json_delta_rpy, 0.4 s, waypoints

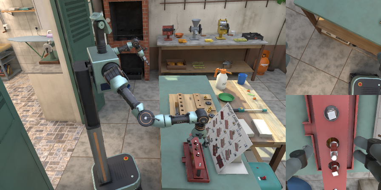R 486 -586 153, 0 -1 -100, 92 -40 0, 59, tips 0 -39 146, 12 38 147, -12 38 147. L 542 488 310, 44 0 -90, 0 -100 0, 126, tips 0 75 145, 12 -74 147, -12 -74 147. Base. Camera -101 -1307 1100, 27 80 -53, 94 -34 -4

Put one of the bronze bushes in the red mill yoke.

{"right": {"position": {"x": 7.8, "y": 7.2, "z": 41.4}, "rotation": {"roll": 0.0, "pitch": 0.5, "yaw": 28.8}, "grip": 0.33, "thumb": {"thumb_x": 0.0, "thumb_y": 9.5, "thumb_z": -0.3}, "index": {"index_x": 0.0, "index_y": -8.0, "index_z": 0.0}, "middle": {"middle_x": 0.0, "middle_y": -8.0, "middle_z": 0.1}}, "left": {"position": {"x": -0.4, "y": 0.0, "z": 0.4}}, "base": {"forward": -0.1, "left": -0.2, "turn_left": 0.0}}
